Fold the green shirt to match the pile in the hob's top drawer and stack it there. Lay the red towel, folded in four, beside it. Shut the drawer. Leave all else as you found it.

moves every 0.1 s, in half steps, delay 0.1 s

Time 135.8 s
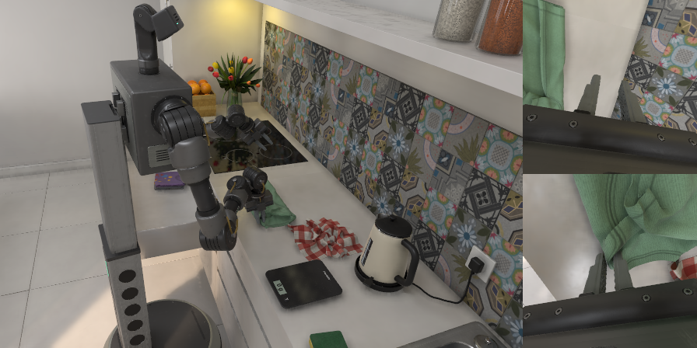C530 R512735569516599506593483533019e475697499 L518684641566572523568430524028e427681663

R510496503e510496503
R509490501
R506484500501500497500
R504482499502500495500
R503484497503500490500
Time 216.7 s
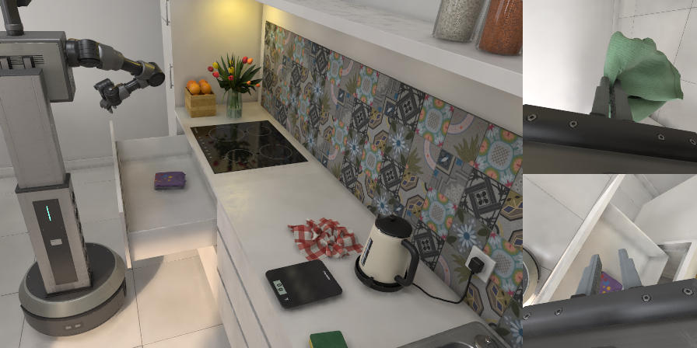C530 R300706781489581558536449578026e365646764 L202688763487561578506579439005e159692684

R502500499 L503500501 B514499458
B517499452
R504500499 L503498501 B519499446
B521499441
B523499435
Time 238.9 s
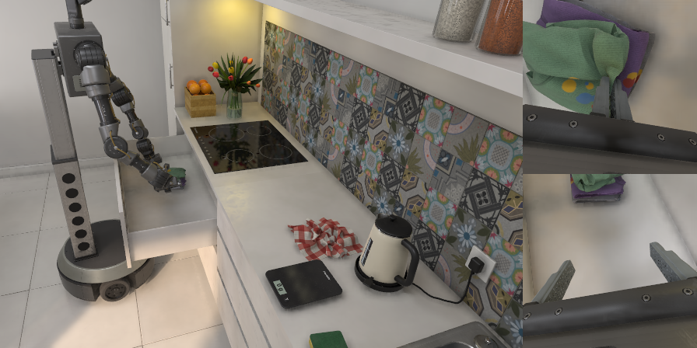C530 R391781697495569572596484522109e349694642 L357810781532595507408533478005e307691800

L482500496
L477496496500500500517
L473492495500500500500e492498531
L470490494e491498533
L472488493
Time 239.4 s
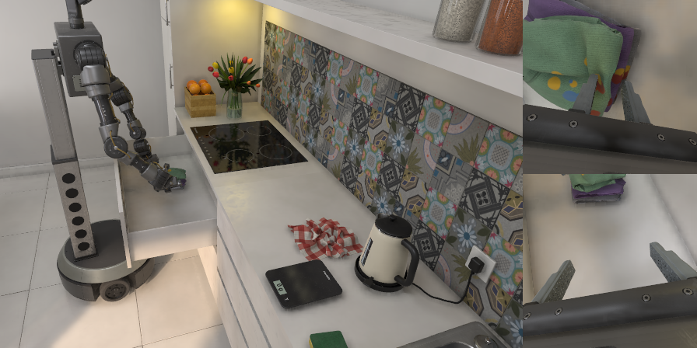C530 R391780697495569572596484522109e349694642 L352810780531595507408532479036e305692802

L469486492
L475476494
L480468497
L491468499498494501500
L500476500494486502500
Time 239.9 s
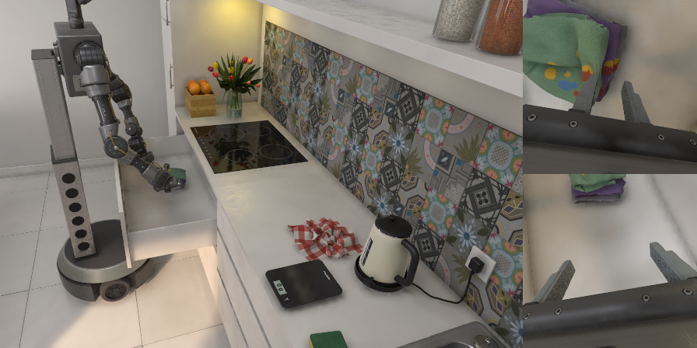C530 R391780697495569572596484522109e349694642 L345805778531595507408531478036e302690812

L507474502492476503500
L508470504491472503500
L510466503490468502500
L510470505490468502500
L510474503491468503500
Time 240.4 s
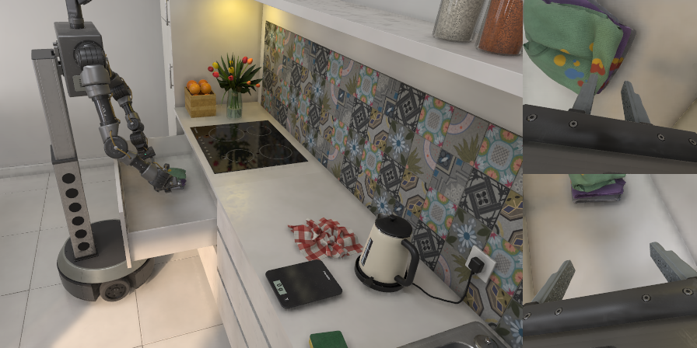C530 R391780697495569572596484522109e349694642 L347797779527596507414528457036e300689818

L512476504491468503500
L511482502491466503500
L512486504490466502500e494502500
L512490504492466503500
L515490505492468503500
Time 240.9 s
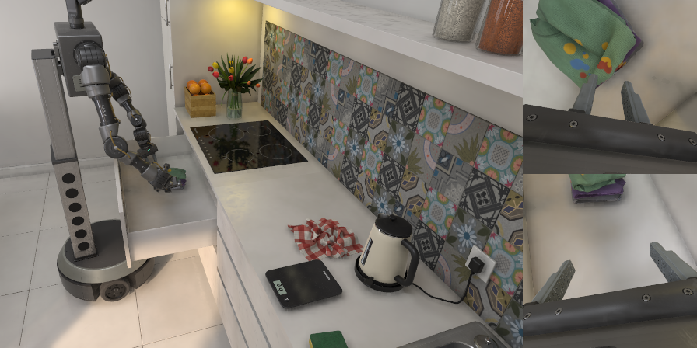C530 R391780697495569572596484522109e349694642 L350793780523597506429521433036e297690819

L513492501492468503500
L514492503492468503500
L514492503494468502500
L515492505494466502500
L514494503494466502500
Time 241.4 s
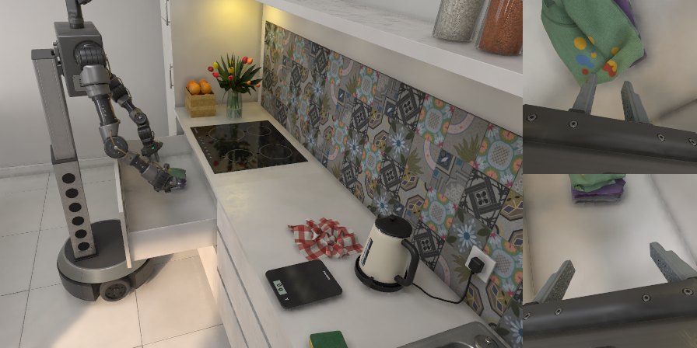C530 R391780697495569572596484522109e349694642 L353791781519598506449515415036e296691817

L516494503492466503500
L518494502494468502500
L516494503494468502500
L516494503494468502500
L518496504492466501500
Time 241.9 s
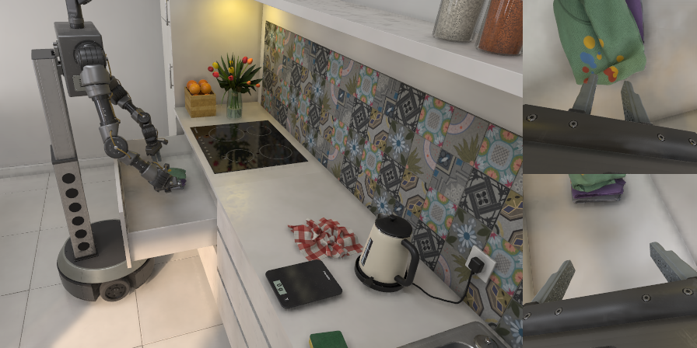C530 R391780697495569572596484522109e349694642 L357789781515599506475510404036e295693812

L520496503492466501500
L518496504494466502500
L518496502494466502500
L520498501494468502500
L520498503494470502500
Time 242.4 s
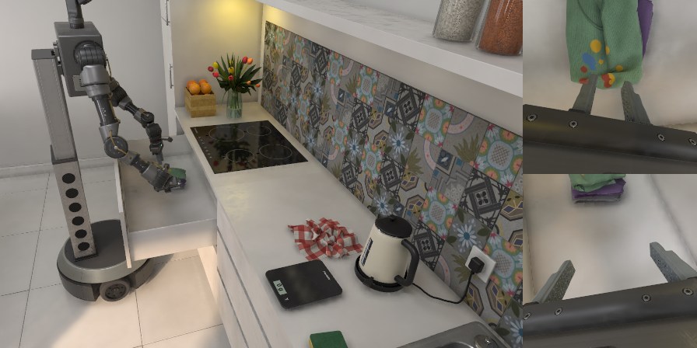C530 R391780697495569572596484522109e349694642 L362788782513599504503504400036e296694808

L518498502494472502500
L513498501496478501500e514498491
L509500501496484501500
hold
L502500499
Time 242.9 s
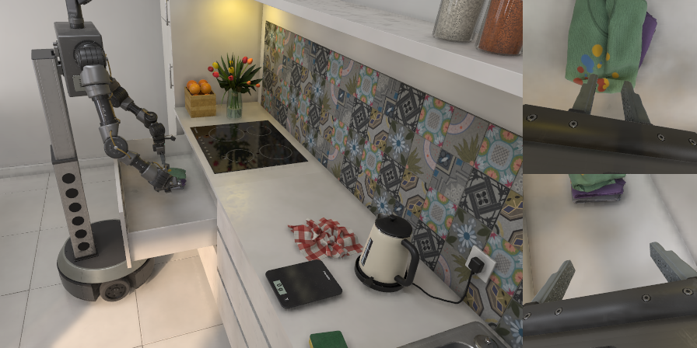C530 R391780697495569572596484522109e349694642 L365788782510599502522500402036e299694804

hold
hold
hold
L514508508500500496500
L527516516502498493500
L540522522503498490500
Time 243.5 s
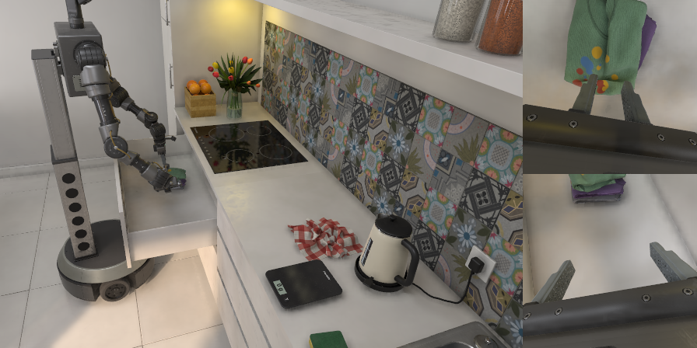C530 R391780697495569572596484522109e349694642 L367789783512599502522500403036e300693804

L545524524502500489500
L549526524504500488500
L548526525504500488500
L542520521502500489500
L532516518503500490500
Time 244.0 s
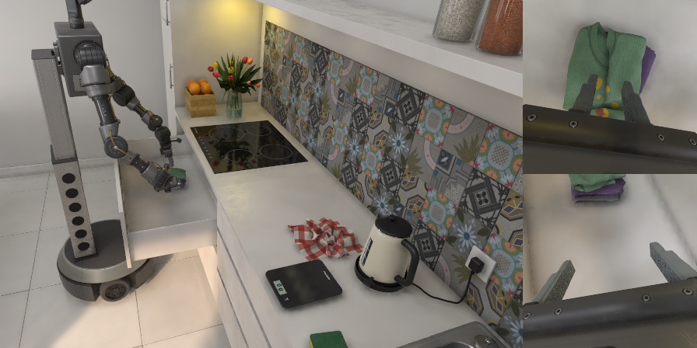C530 R391780697495569572596484522109e349694642 L378795789521598505523500403036e310690800

L519508510
hold
hold
L500500500
hold
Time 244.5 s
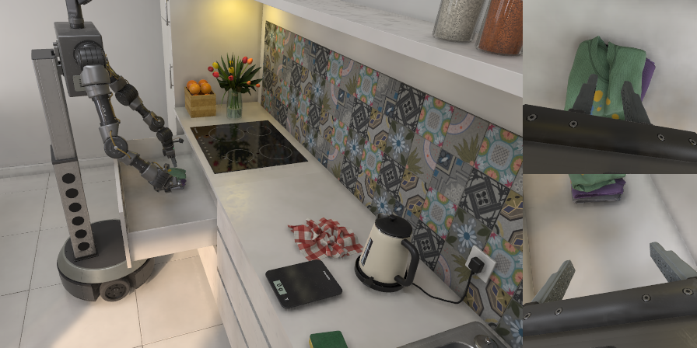C530 R391780697495569572596484522109e349694642 L381797790524597506523500403036e316687796

hold
hold
R500504500 L500504500e499504503
R500518500e500518500 L498518501e499518503
R500536500e501534502 L499536503e502534499
R500550500e503544503 L500550500e509540490
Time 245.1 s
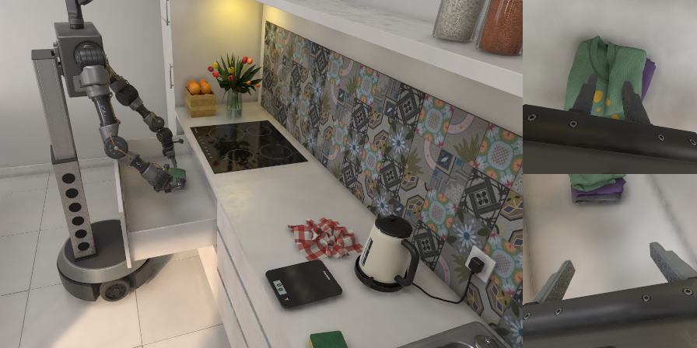C530 R391782697495569572596484522109e349695642 L381798790524597506523500403036e317688796

R500554500e506546504 L502554499e517538483
R500550500e503544501 L502550499e513538489
R500538500e494546496 L500540500e488552513
R500520500e492532495 Le480542522
hold
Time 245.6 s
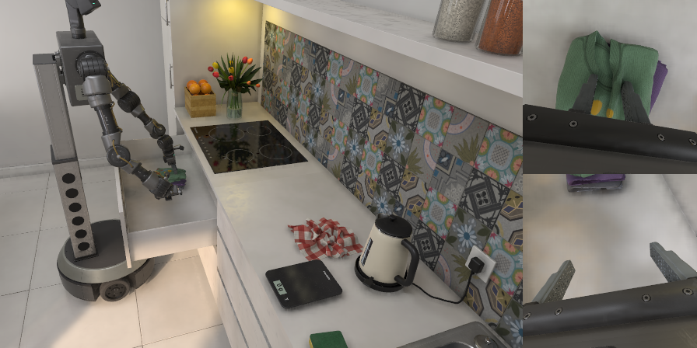C530 R391794697495569572596484522109e350706642 L382810790524597506523500403036e318698794

L500498500
hold
hold
hold
hold
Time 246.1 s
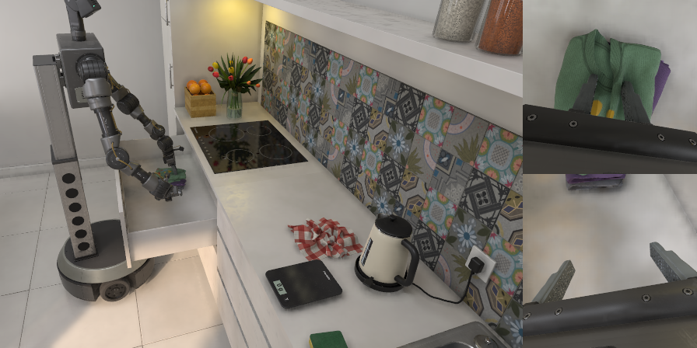C530 R391794697495569572596484522109e349708642 L381810790524597506523501403036e316700796

L500502500
L502504499
L504506500
L504508500
L507508502499500498500e531482469
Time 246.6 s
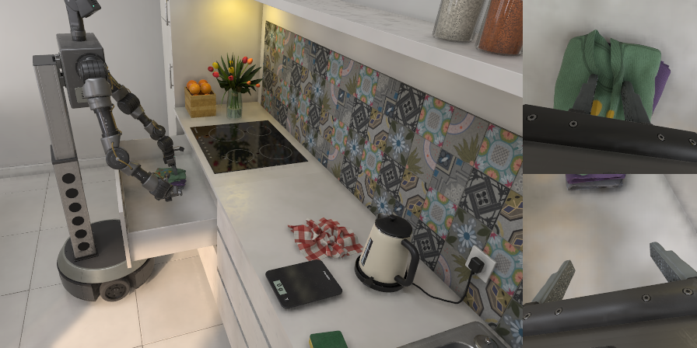C530 R391794697495569572596484522109e349708642 L382811791524597506523500403036e318699794

Le525484469
L501504502500500500500
L495504498
hold
hold
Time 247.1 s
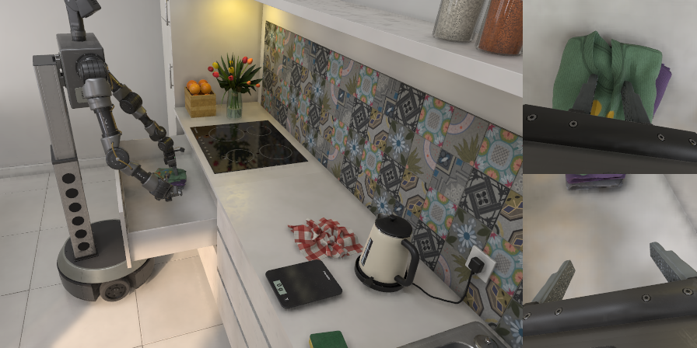C530 R391794697495569572596484522109e349708642 L382812791524597506523500403036e323697789

hold
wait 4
L500500500e489508506
R500504500 Le471524519
R500510500 Le457538529
R500516500e500516500 Le454544532
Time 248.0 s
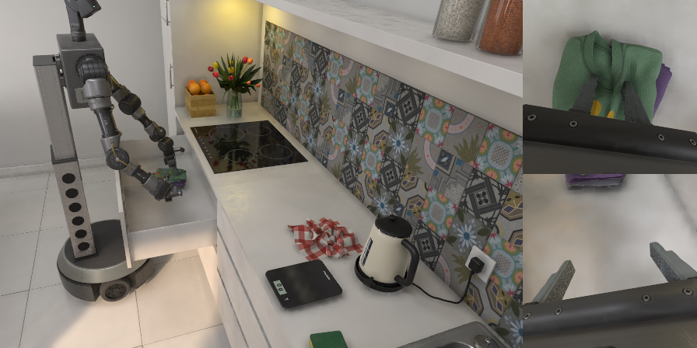C530 R391795697495569572596484522109e349708642 L382812791524597506523500403036e321698790

R501520502e500520500 Le457544529
R500524500e500524500 Le461542527
R500526500e500526500 Le466540523
R500526500e498526501 Le471538519
R500524500e498524501 Le477532517
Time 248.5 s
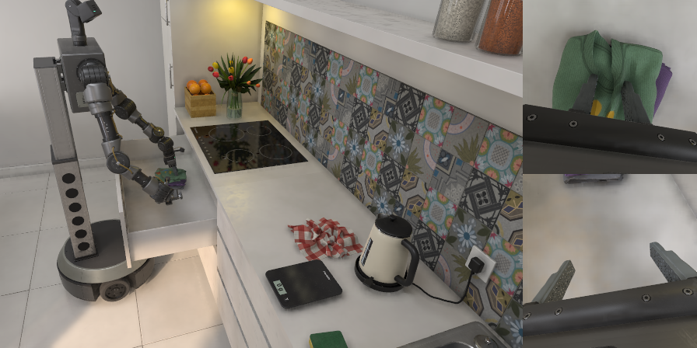C530 R391800697495569572596484522109e349713642 L382812791524597506523500403036e311709797

R500520500e500520500 Le483526513
R500516500e500516500
Re500510500
R500504500
hold
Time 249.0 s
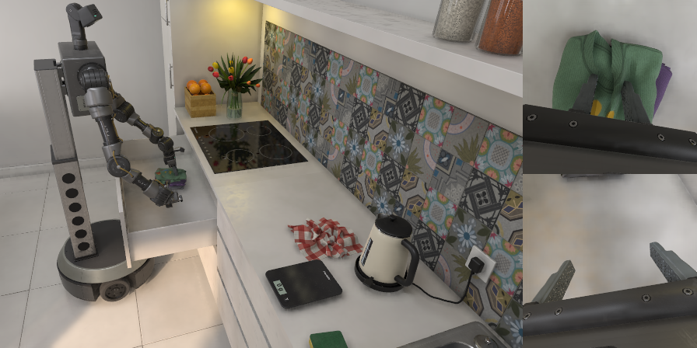C530 R392804697495569572596484522109e349718642 L382812791524597506523500403036e307715800

hold
L501504497498500501507
L502506495498500501514
L504504492
L504502492500500500513
L502502493
